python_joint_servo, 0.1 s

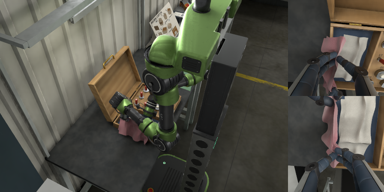R joints -54 -25 117 30 -53 130, 231 62 117, 11 14 -98, 5 -99 -14, 0, tips 0 -5 145, 12 5 147, -12 6 147. L joints -17 -13 111 38 -86 109, 361 63 117, -1 1 -100, 0 -100 -1, 0, tips 0 9 147, 12 -6 148, -12 -7 148. Torso joints 812. Base. Camera -181 902 1357, 31 -61 -73, -89 -45 0
right.servo_j([-0.946, -0.428, 2.049, 0.517, -0.927, 2.269])
right.gripper.move(0.000)
right.move_thumb(0.000, -0.005, 0.145)
right.move_index(0.012, 0.005, 0.147)
right.move_middle(-0.012, 0.006, 0.147)
left.servo_j([-0.304, -0.226, 1.938, 0.658, -1.500, 1.905])
left.gripper.move(0.000)
left.move_thumb(0.000, 0.009, 0.147)
left.move_index(0.012, -0.006, 0.148)
left.move_middle(-0.012, -0.007, 0.148)
torso.move(0.812)
base.move(0.000, 0.000, 0.000)

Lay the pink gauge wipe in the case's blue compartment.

right.servo_j([-0.893, -0.473, 2.056, 0.575, -0.914, 2.180])
right.move_thumb(0.000, 0.016, 0.133)
right.move_index(0.012, -0.013, 0.138)
right.move_middle(-0.012, -0.013, 0.138)
left.servo_j([-0.367, -0.209, 1.905, 0.642, -1.452, 1.947])
left.move_thumb(0.000, -0.017, 0.132)
left.move_index(0.012, 0.014, 0.138)
left.move_middle(-0.012, 0.013, 0.137)
